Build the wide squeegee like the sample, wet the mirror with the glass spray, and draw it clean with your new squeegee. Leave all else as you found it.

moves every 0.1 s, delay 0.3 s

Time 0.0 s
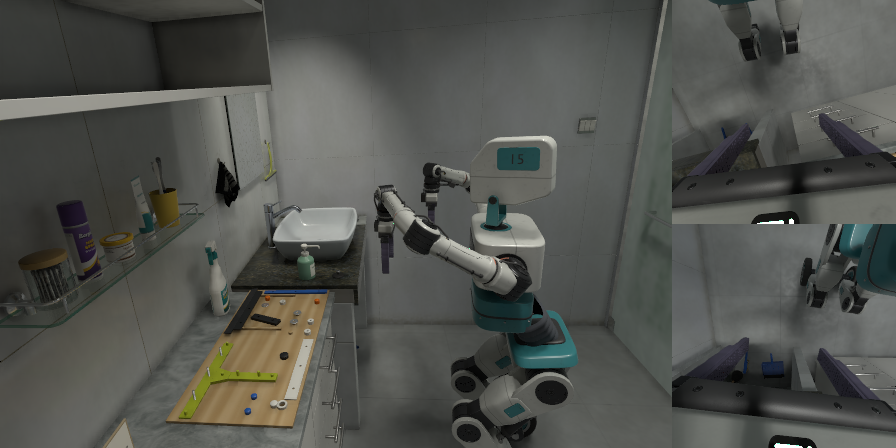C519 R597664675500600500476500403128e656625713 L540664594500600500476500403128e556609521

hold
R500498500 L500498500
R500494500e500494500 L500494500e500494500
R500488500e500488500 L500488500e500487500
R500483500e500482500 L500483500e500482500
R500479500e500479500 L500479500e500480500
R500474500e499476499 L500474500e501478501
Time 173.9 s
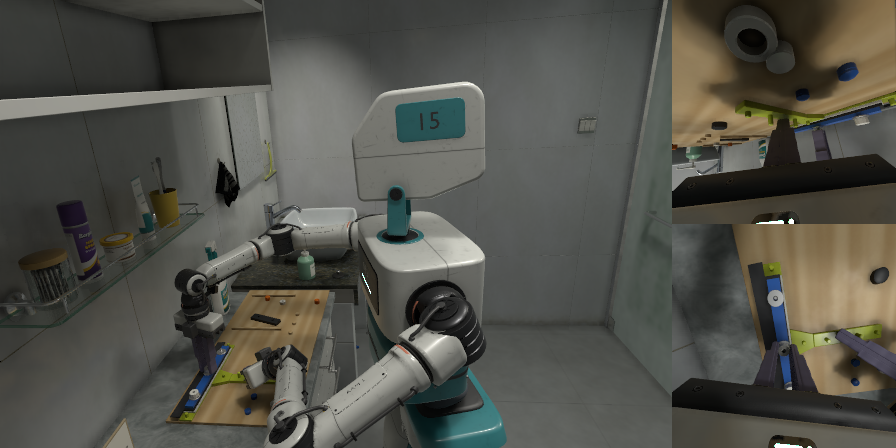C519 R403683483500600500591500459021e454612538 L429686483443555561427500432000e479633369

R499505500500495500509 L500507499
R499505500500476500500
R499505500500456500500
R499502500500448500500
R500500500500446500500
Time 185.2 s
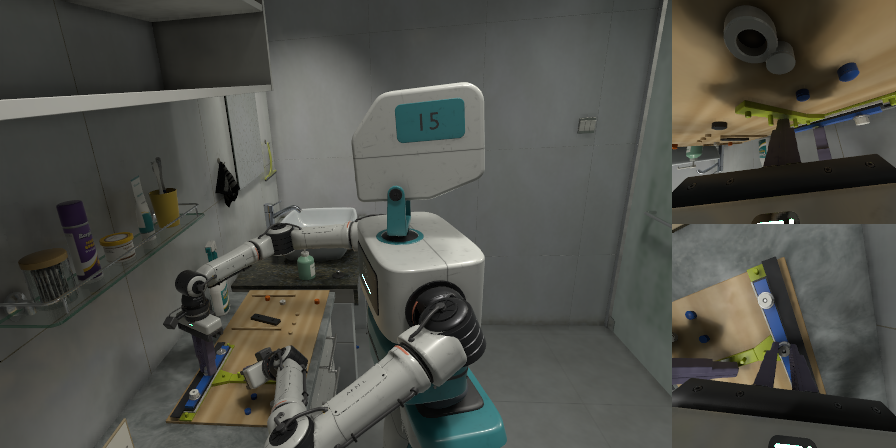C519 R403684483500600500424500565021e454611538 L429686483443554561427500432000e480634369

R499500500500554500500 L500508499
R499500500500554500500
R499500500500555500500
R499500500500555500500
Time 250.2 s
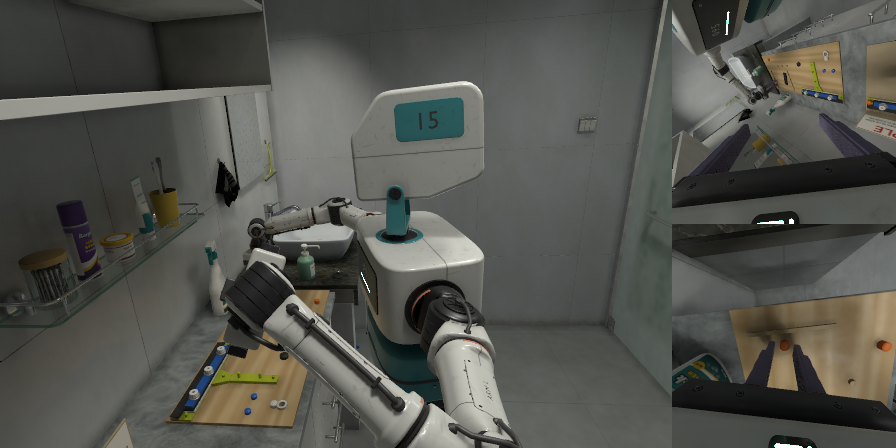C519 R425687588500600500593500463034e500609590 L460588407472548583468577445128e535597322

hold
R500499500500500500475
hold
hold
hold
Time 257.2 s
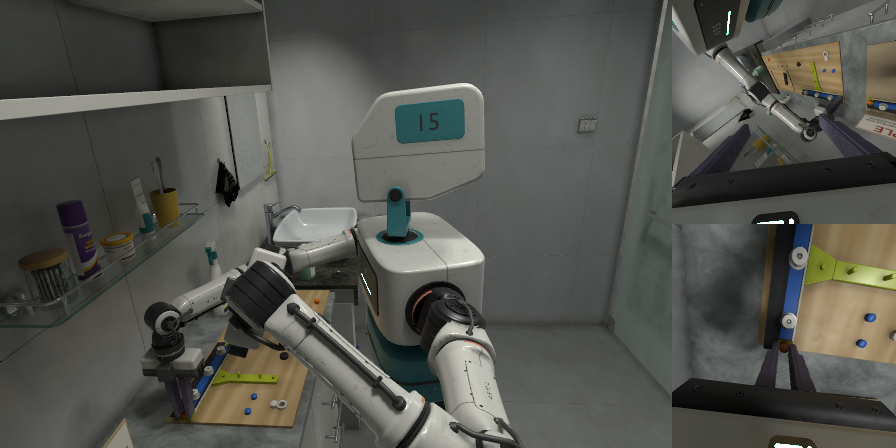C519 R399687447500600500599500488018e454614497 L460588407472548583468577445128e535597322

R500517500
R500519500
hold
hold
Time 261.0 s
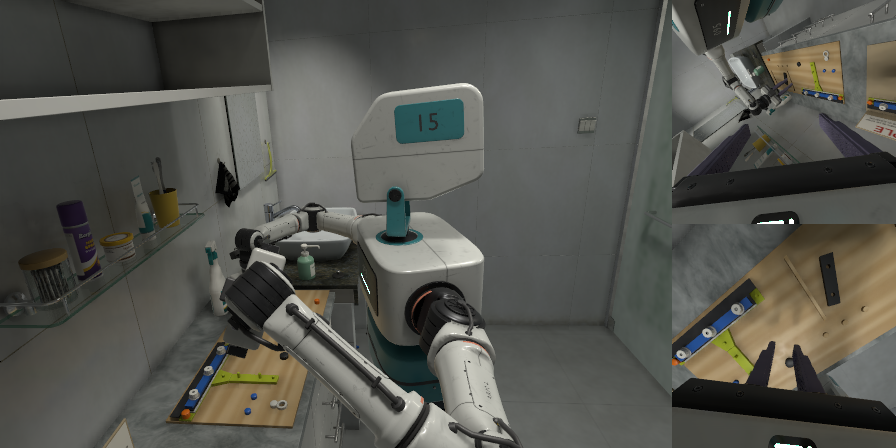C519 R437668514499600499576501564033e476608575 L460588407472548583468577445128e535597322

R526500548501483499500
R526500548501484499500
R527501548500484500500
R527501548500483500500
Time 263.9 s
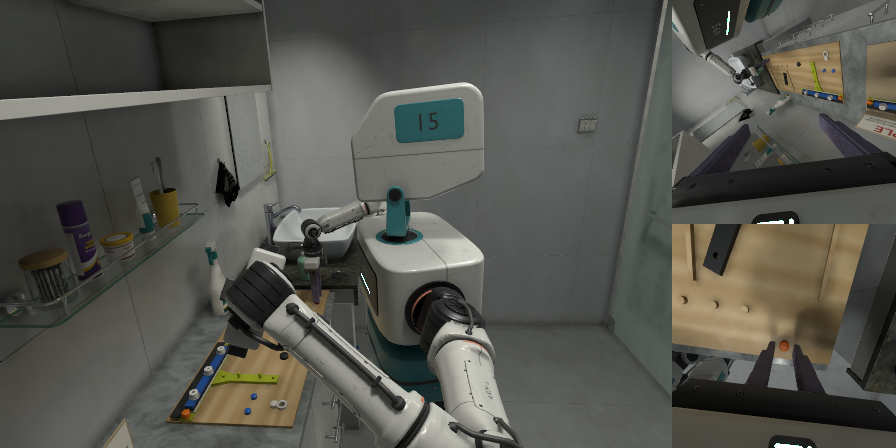C519 R473686578500600500511500599033e544600594 L460588407472548583468577445128e535597322

hold
R500500500
hold
hold
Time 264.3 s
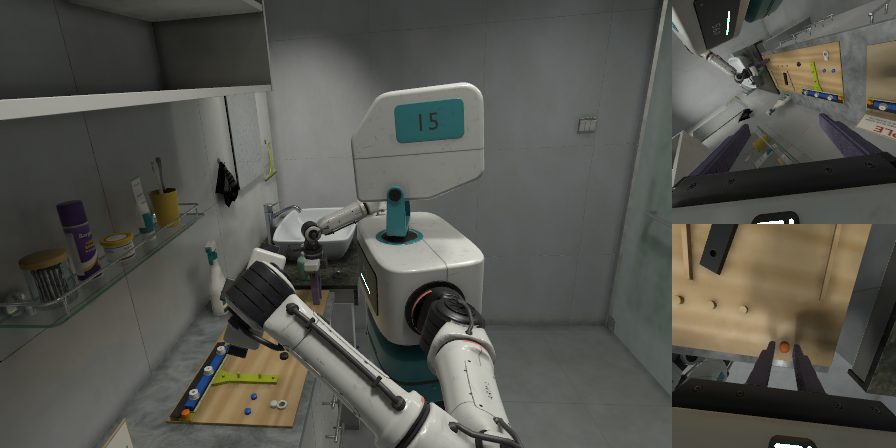C519 R473688578500600500512500599033e544600594 L460588407472548583468577445128e535597322

hold
hold
R500498500
R500495500
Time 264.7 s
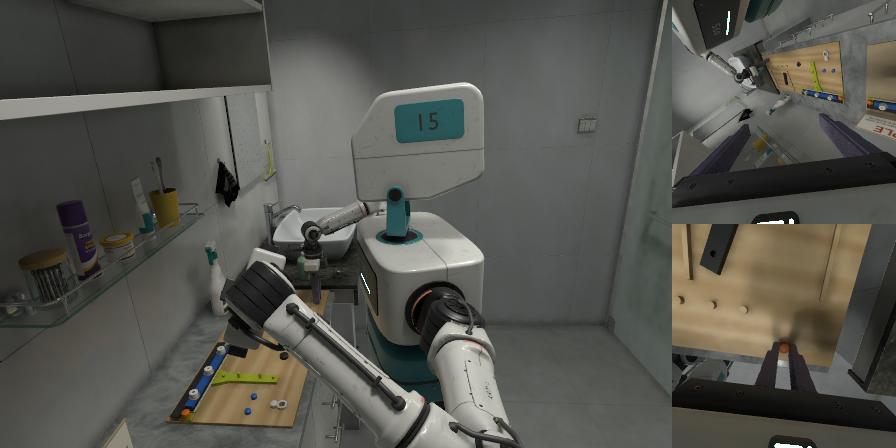C519 R473688578500600500512500599018e544600594 L460588407472548583468577445128e535597322

R500488500
R500480500
R499472499500499500500e505503499
R497467498500498500500e503506500
R492469492500494499500
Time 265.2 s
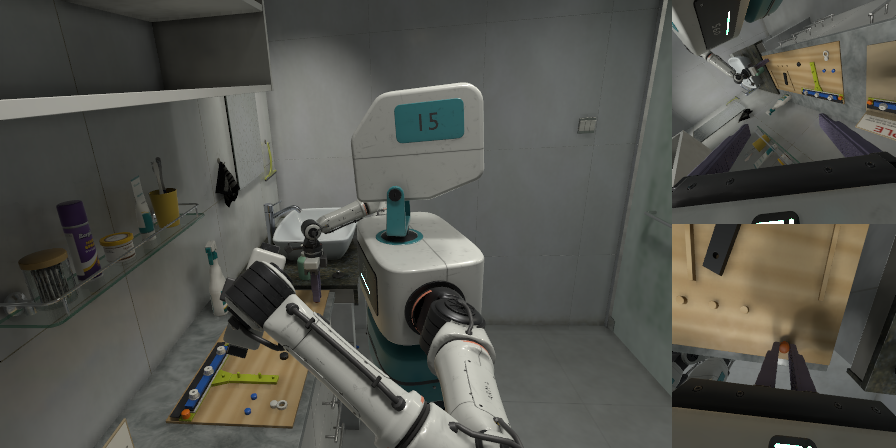C519 R473686578500600500511500599018e544599594 L460588407472548583468577445128e535597322

R485476485500489499500
R475485477500483500500
R467492470500478500500
R463497466500475500500
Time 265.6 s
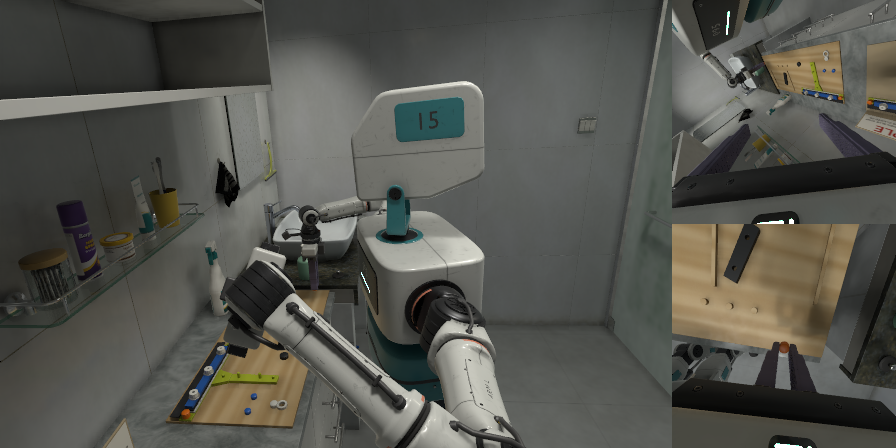C519 R472673576500600500507500600018e545601594 L460588407472548583468577445128e535596322

R460499464500473500500
R459500462500472500500
R459500462500473501500
R460500463500473501500
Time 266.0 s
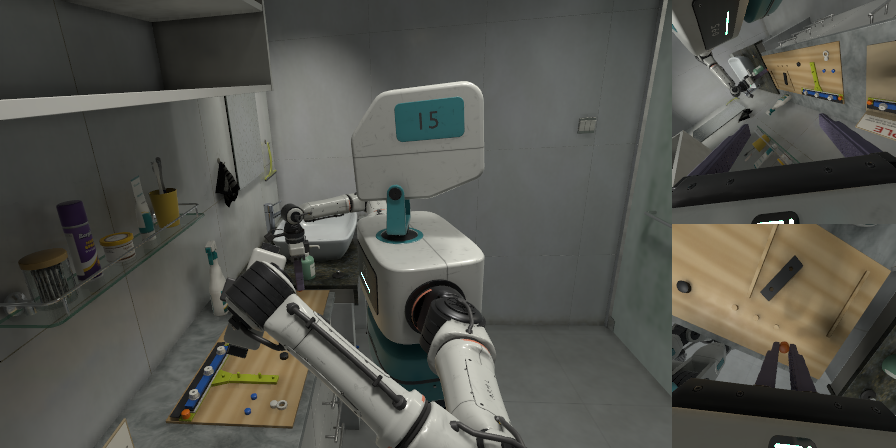C519 R458668564500600500476500597018e526602595 L460588407472548583468577445128e535596322

R460500463500472501500
R459500462499472501500
R459500462499472500500
R460500463500473501500
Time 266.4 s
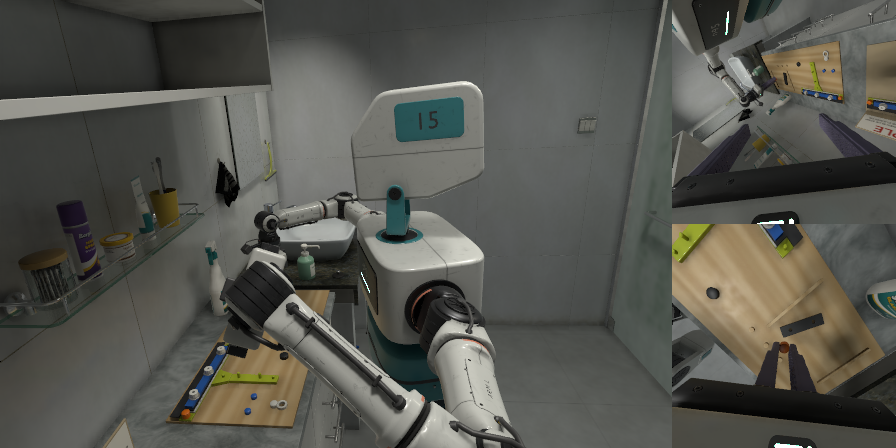C519 R440668548501600500439500579018e502605591 L460588407472548583468577445128e535596322

R460500464500473501500
R464503467500475501500
R469507471500479501500
R477514479500485501500
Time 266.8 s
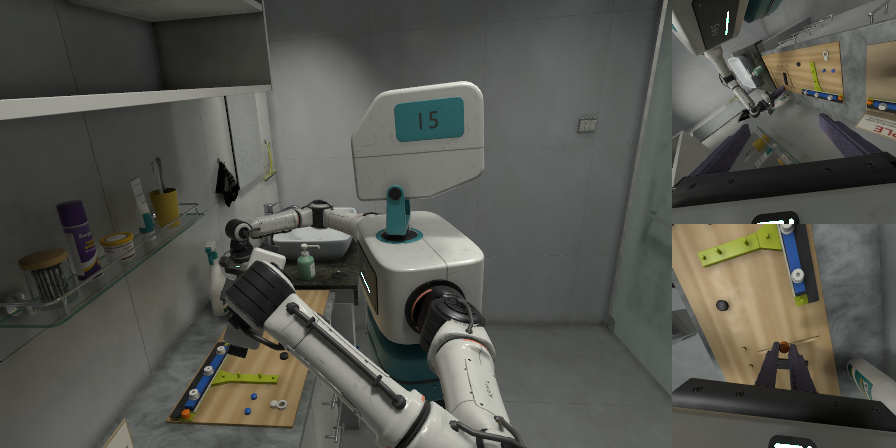C519 R422668532501600500412501547018e480608579 L460588407472548583468577445128e535596322

R485519487500490501500
R493522495500495501500
R498521498e501506500
R500517500e501504501
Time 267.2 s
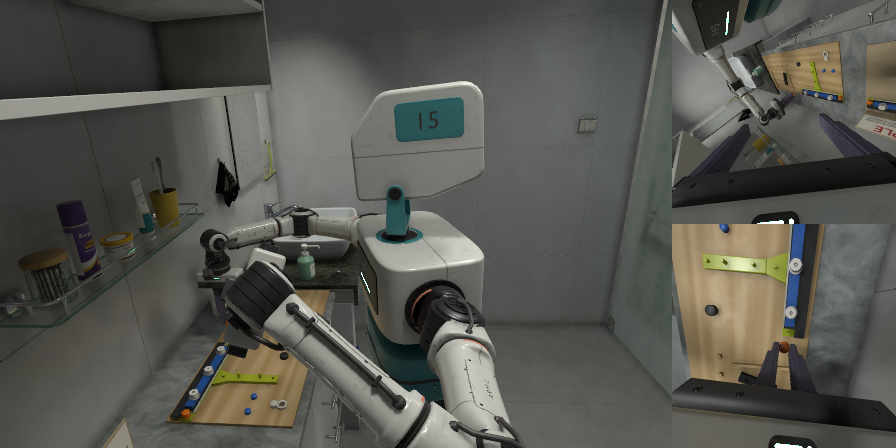C519 R409671519501600500401501517018e467609565 L460588407472548583468577445128e535596322

R500511500e501502501
R500506500
hold
R500501501
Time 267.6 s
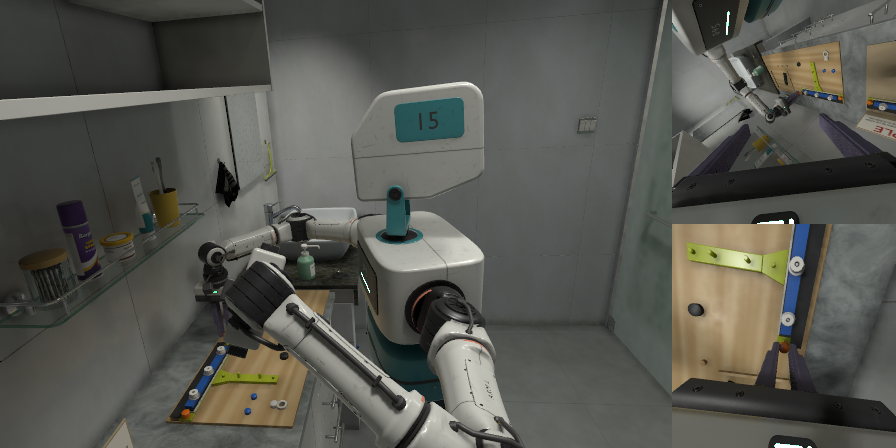C519 R407679518500600500401500512018e466612564 L460588407472548583468577445128e535597322

hold
hold
hold
R501501499
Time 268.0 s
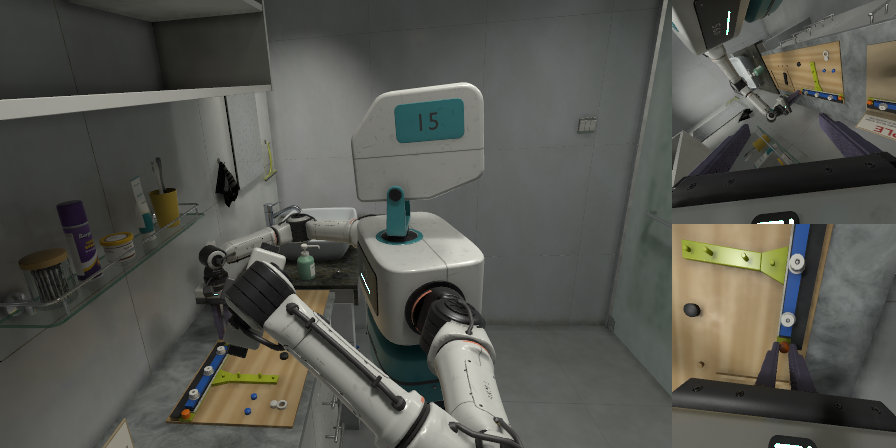C519 R407682518500600500401500512018e466613564 L460588407472548583468577445128e535597322

R501502499499499500500
R501504499
R501504500
R500505500
R500505500
R500505500
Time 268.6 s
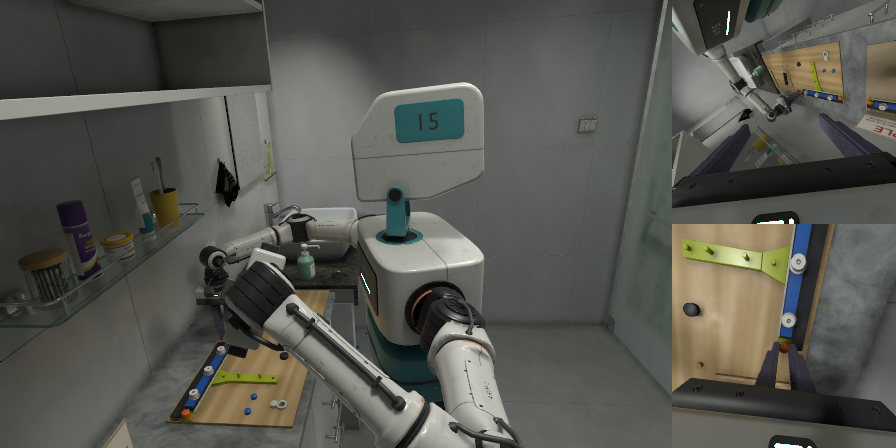C519 R407683518500600499401500511018e467613564 L460588407472548583468577445128e535597322

R500505500
R500506500
R500506499
R500505499
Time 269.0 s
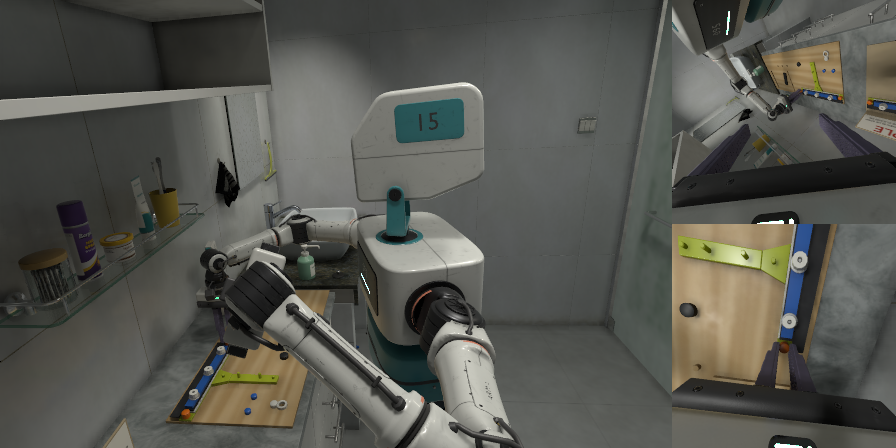C519 R407685518500600499401500511018e467614564 L460588407472548583468577445128e535597322

R500504500
R500505500
hold
hold
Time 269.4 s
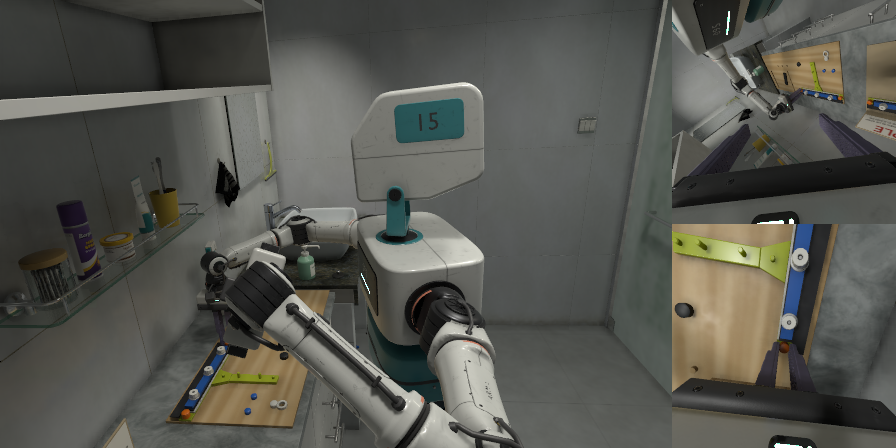C519 R407687518500600499401500511018e467615564 L460588407472548583468577445128e535597322

R500508500
R500511500
R500514500
R500516500
R500517500
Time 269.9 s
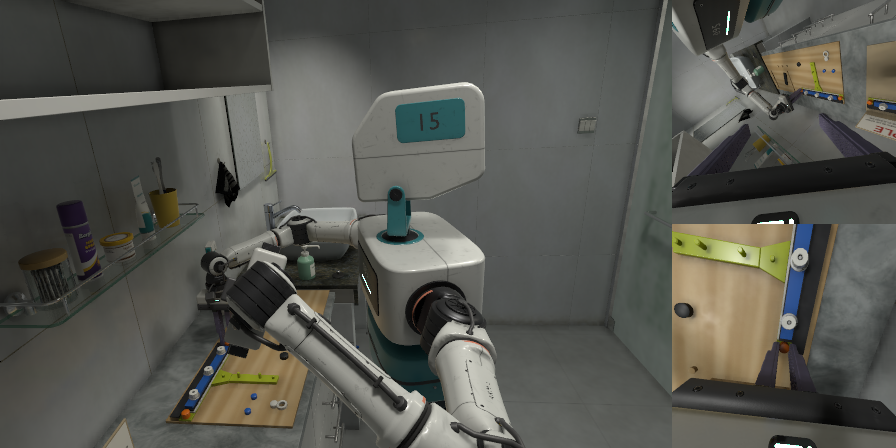C519 R407687518500600499401500511018e467615564 L460588407472548583468577445128e535597322

R501519500
hold
R501519500
hold
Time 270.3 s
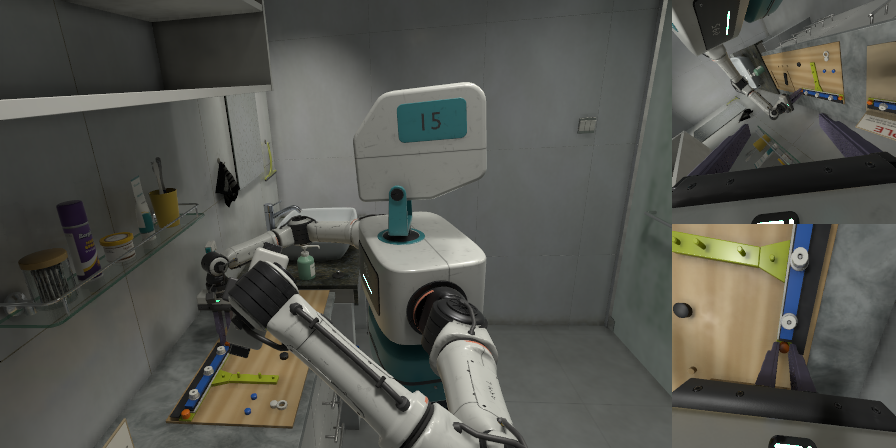C519 R407687518499600499401499512018e467615564 L461588407472548583468577445128e535597322

hold
R501514500
R501509500 L496500501500500500500
R501505500
R501501500500500499510
R501500500500500499509
hold
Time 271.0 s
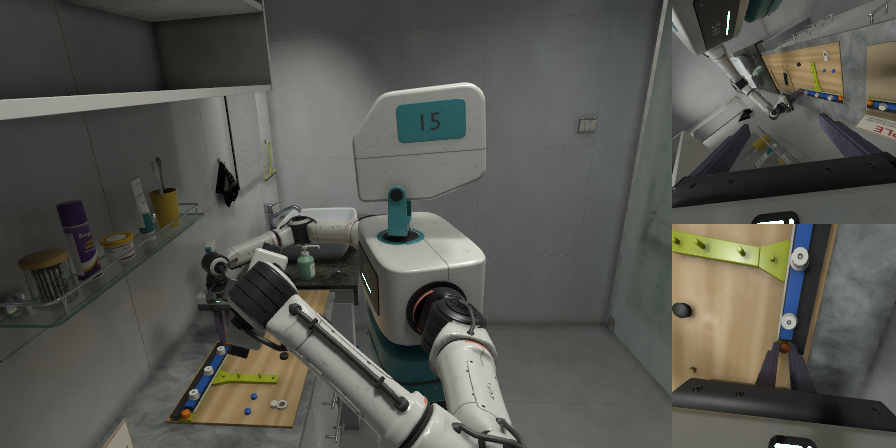C519 R407687518499600499401499512018e467615564 L460588407472548583468577445128e535597322

hold
hold
R500499500 L500501500
R500496500
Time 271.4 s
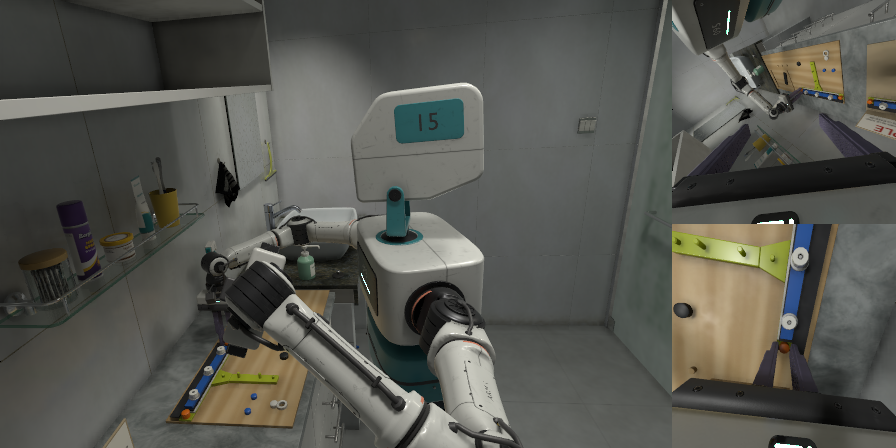C519 R407687518500600499401500512022e467615564 L460588407472548583468577445128e535597322

R500489500
R500482500
R501475500
R503470499500499500513
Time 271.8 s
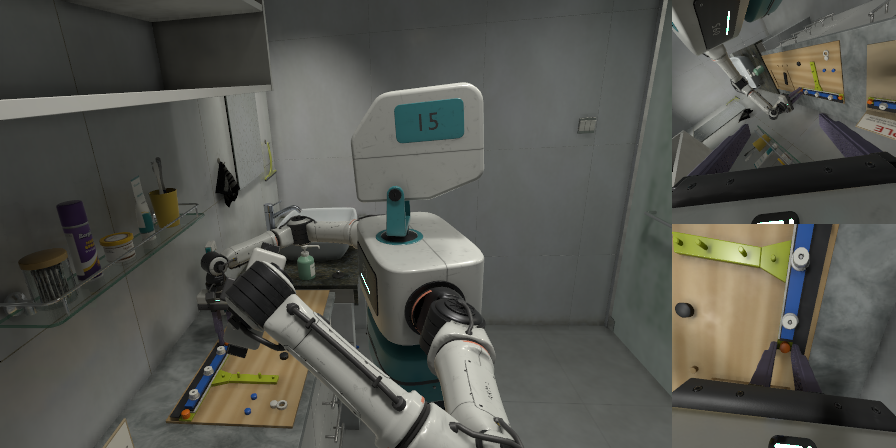C519 R407686518500600499401500511027e467615564 L460588407472548583468577445128e535597322

R510471496500496500500
R518476493501494500500
R529485491501490500500
R538491487500487500500
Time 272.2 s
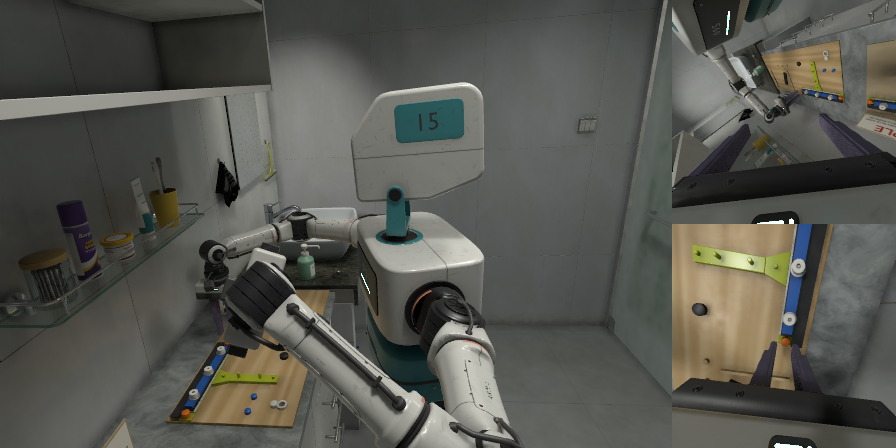C519 R408676518500600499401500511027e467611565 L460588407472548583468577445128e535597322

R546497485500485499500
R549500484500484499500
R549501483500484499500
R548502483500484499500e506498507
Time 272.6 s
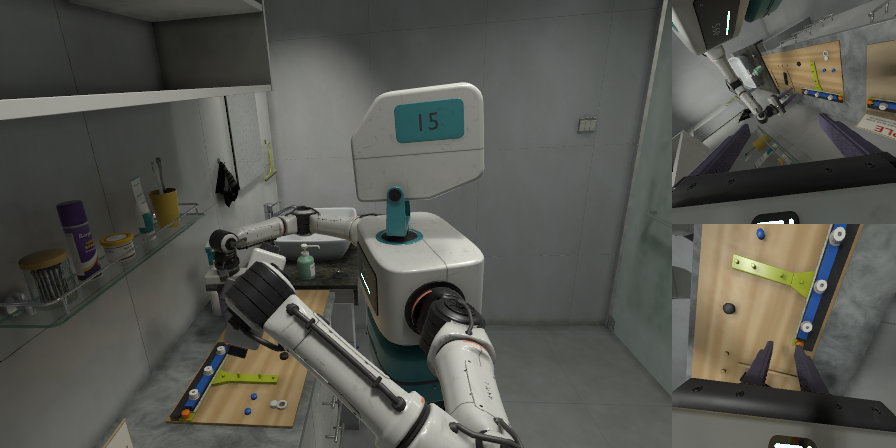C519 R417669514499600500400499499040e470608569 L460588407472548583468577445128e535597322

R543506485500486499500
R535510488500489499500
R523516492499492498500
R513519495499495499500
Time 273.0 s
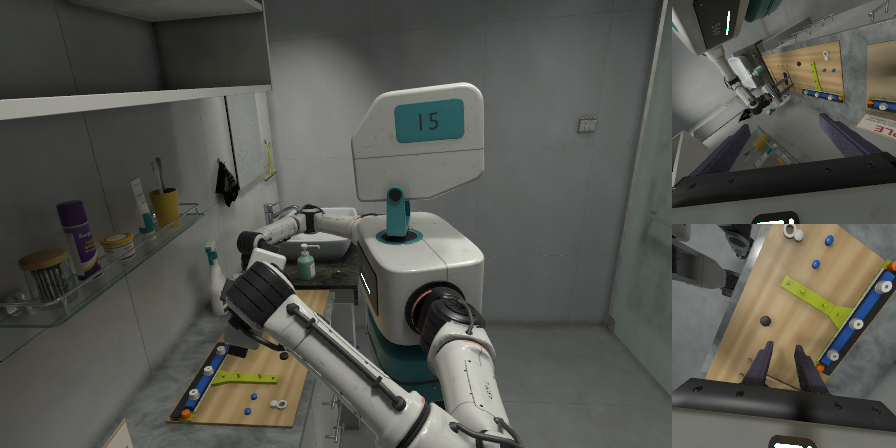C519 R438668507499600500403499476040e474608573 L460588407472548583468577445128e535597322

R506519498
R502515499
R501510500
R500505500
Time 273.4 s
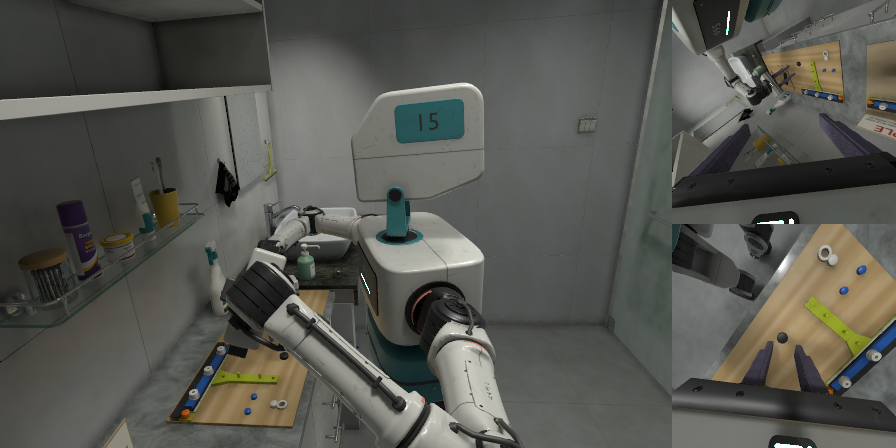C519 R451674502500600500408500461040e475611574 L460588407472548583468577445128e535597322

hold
hold
hold
R500504500
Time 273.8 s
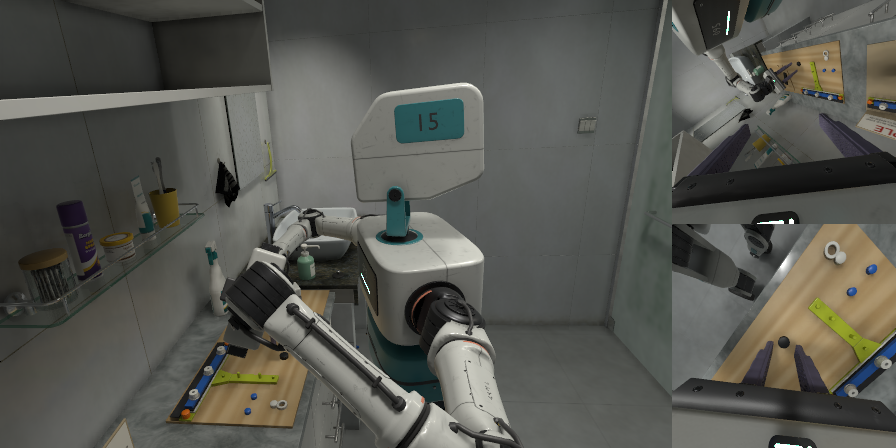C519 R452679502500600500408500460040e475612574 L460588407472548583468577445128e535597322

R500509500
R500516500
R500520501
R501519501
R500513500500500500500
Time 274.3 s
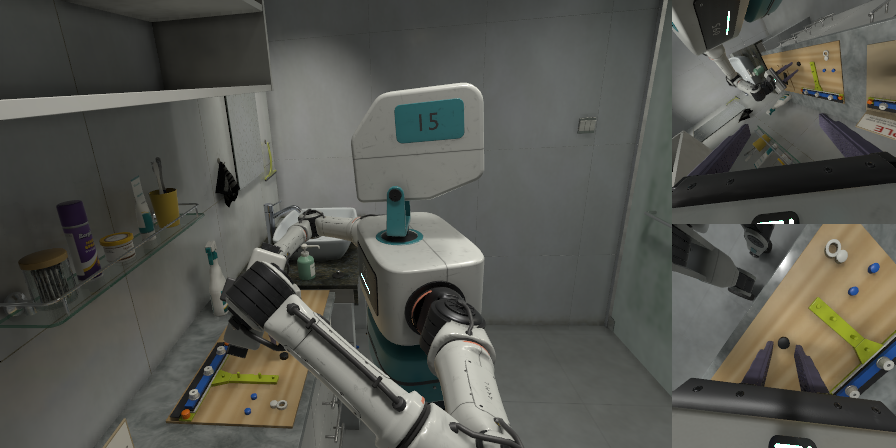C519 R452681502500600500408500460040e475613574 L460588407472548583468577445128e535597322

R500508500
R500505500
R500502500
R500500500500500500475
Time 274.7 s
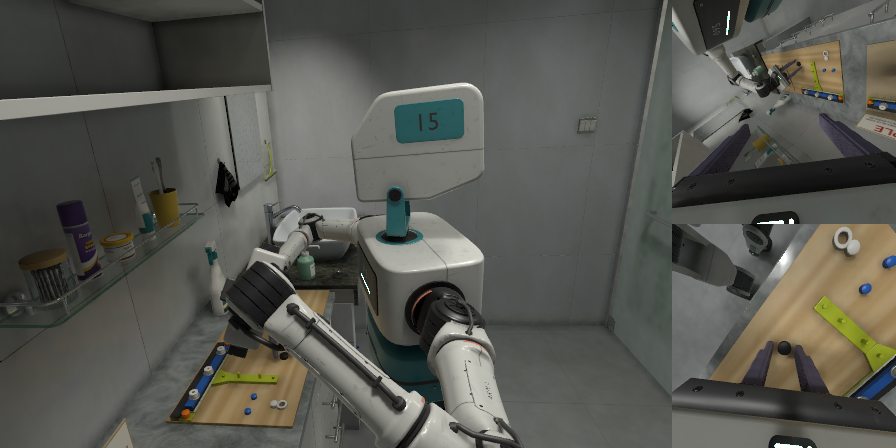C519 R452688502500600500408500460040e476616573 L460588407472548583468577445128e535597322

R500500500
hold
hold
hold
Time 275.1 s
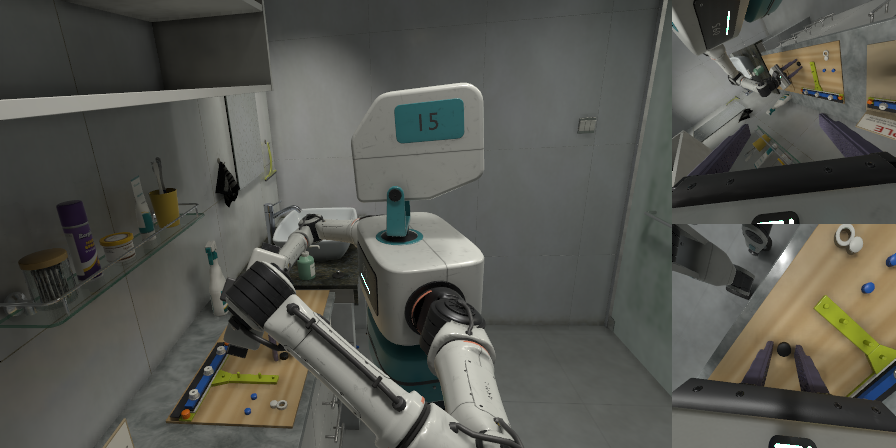C519 R452690502500600500408500460040e476617573 L460588407472548583468577445128e535597322

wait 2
R500498500
R500495500
R500488500
R500481500
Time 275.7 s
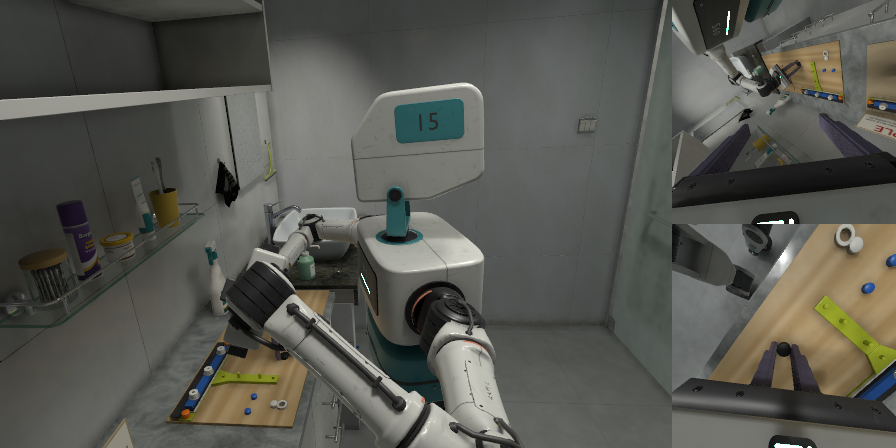C519 R452690502500600500408500460025e476617573 L460588407472548583468577445128e535597322

R499473500
R498467499500499500500
R493467496500496500500e493486494
R486472492501493499500e488487490
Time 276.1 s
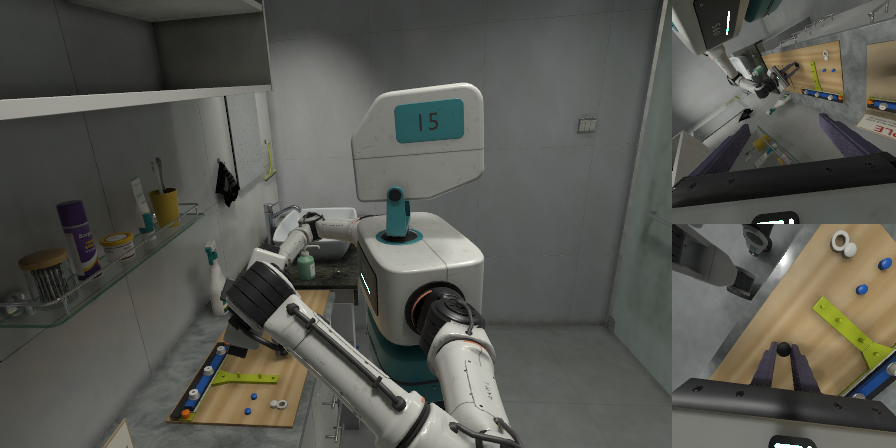C519 R452686502500600500408500460025e476615574 L460588407472548583468577445128e535597322

R475481487501489499500e482492481
R466489481500485500500e479495475
R459495477500481501500
R455498476500479501500
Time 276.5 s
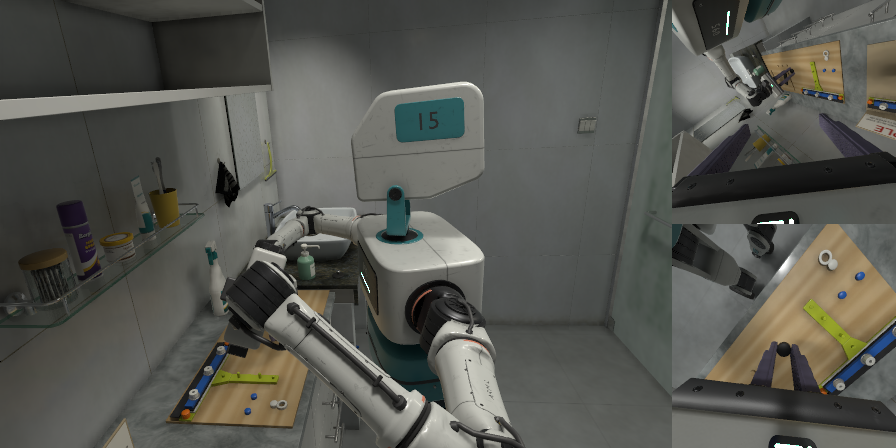C519 R449671500500600500411500455025e473609572 L460588407472548583468577445128e535596322

R455501476500479501500
R456503476499479501500
R462506479499482501500
R469511484500486501500
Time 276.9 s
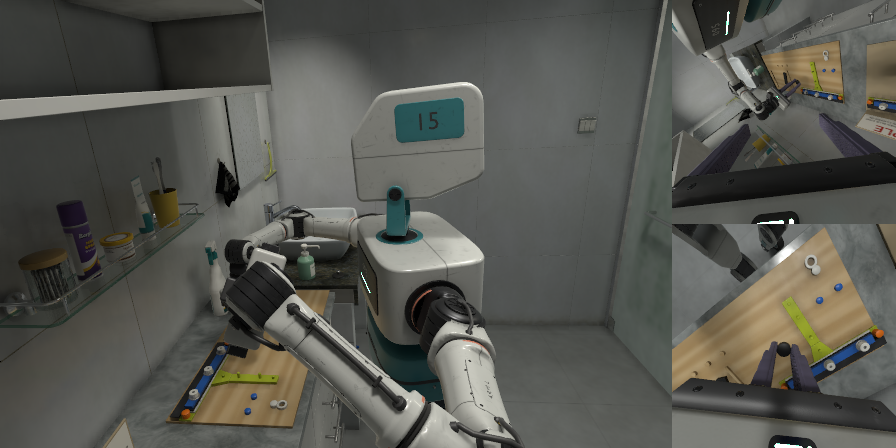C519 R435668493501600500423501436025e463608559 L460588407472548583468577445128e535597322

R479518489500491502500
R488523494500495502500
R495523498500498501500
R499521500
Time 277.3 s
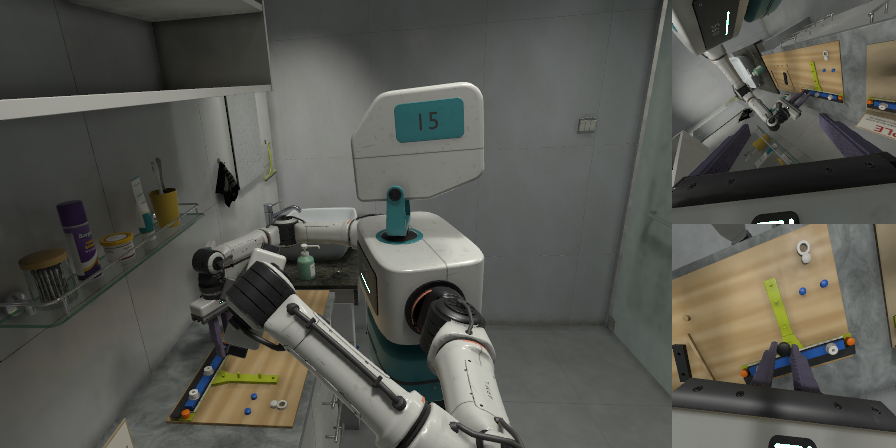C519 R416671483501600500446501416025e456609545 L460588407472548583468577445128e535597322

R500516500
R500511500
R500506500
hold
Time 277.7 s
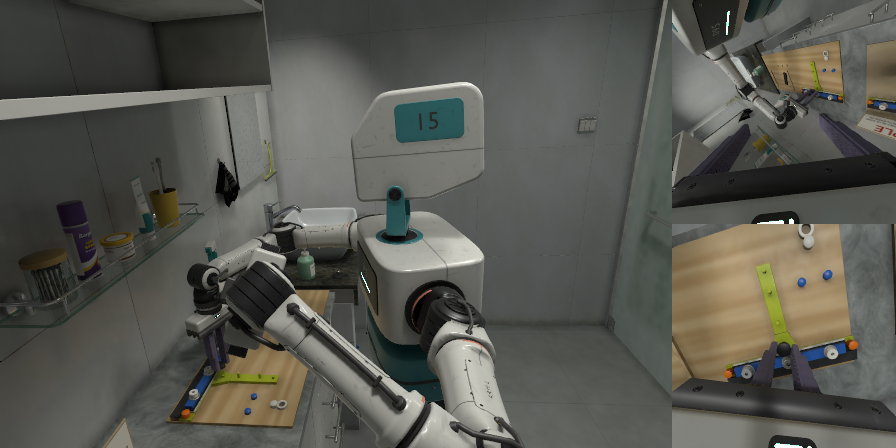C519 R412680481500600500450500413025e455613543 L460588407472548583468577445128e535597322

hold
hold
R500501500
R501502500
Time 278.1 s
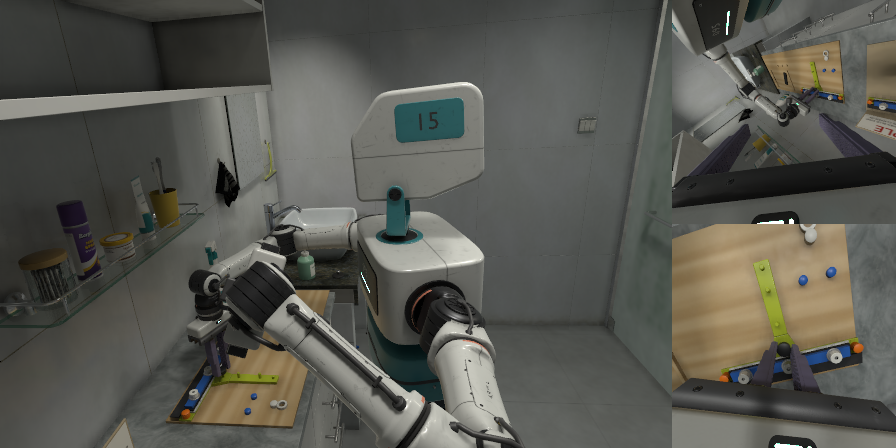C519 R412683481500600500450500413025e456614543 L460588407472548583468577445128e535597322

R502503501
R501504501
R500505500
R500506500
R500505500
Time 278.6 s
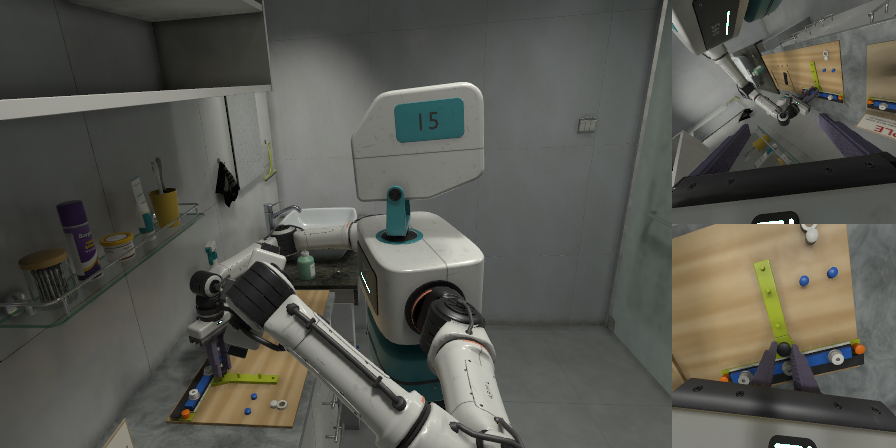C519 R413684481500600500450500413025e456615543 L460588407472548583468577445128e535597322

R500505500
R500506500
R500505500
hold
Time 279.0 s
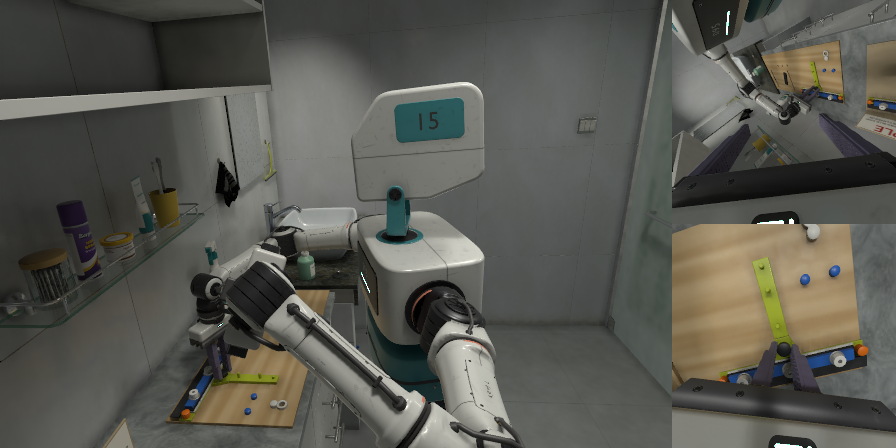C519 R413686481500600500450500413025e456616543 L460588407472548583468577445128e535597322

R500505500500499500500
hold
hold
R501508500
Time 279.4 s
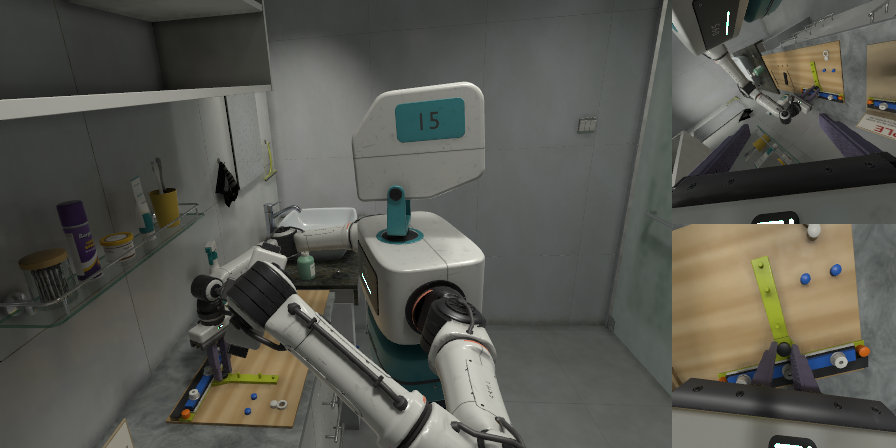C519 R413687481500600500450500413025e456616543 L460588407472548583468577445128e535597322

R501510500
R501513500
R501516500
R501517500
R501518500
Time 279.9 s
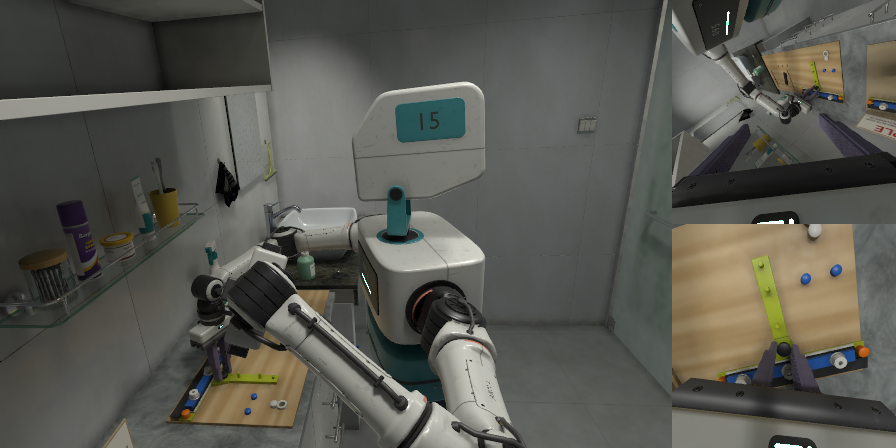C519 R413687481499600500451500413025e456616543 L460588407472548583468577445128e535597322

hold
R501518500
hold
hold
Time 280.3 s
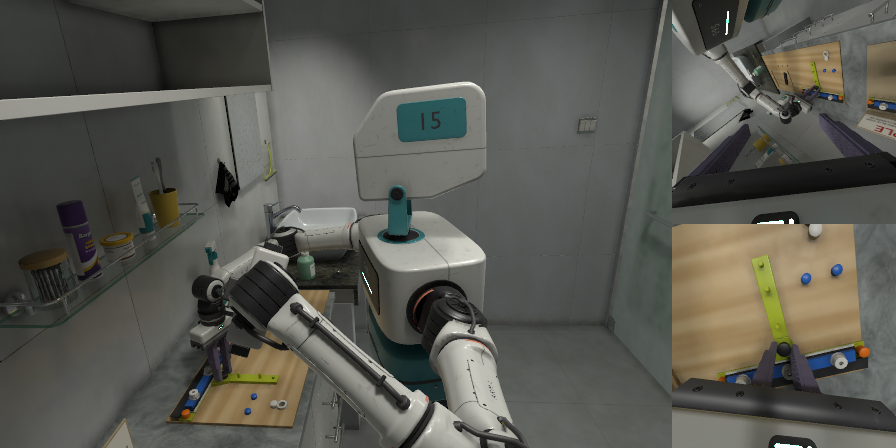C519 R413688481499600500451500413025e456616543 L461588407472548583468577445128e535597322

R501513500
R501508500
R501504500
R501501500499500499510
R500500500500500499509
hold
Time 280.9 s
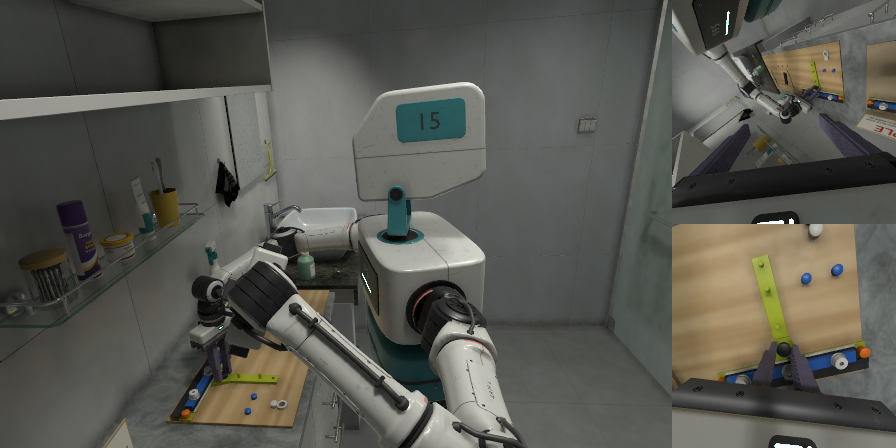C519 R413688481499600500451500413025e456616543 L460588407472548583468577445128e535597322

hold
hold
R500498500
R500495500
